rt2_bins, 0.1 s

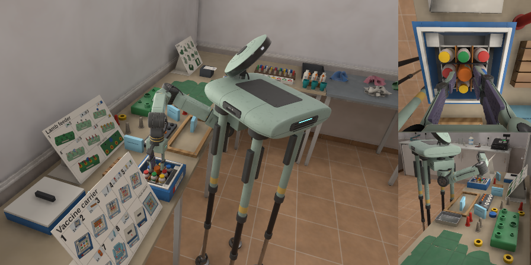R 160 454 102, 0 0 -100, 77 63 0, 36. Base. Camera -791 899 949, 69 -49 -53, -54 -84 7

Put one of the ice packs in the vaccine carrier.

0 130 128 140 128 128 131 178 128 128 128
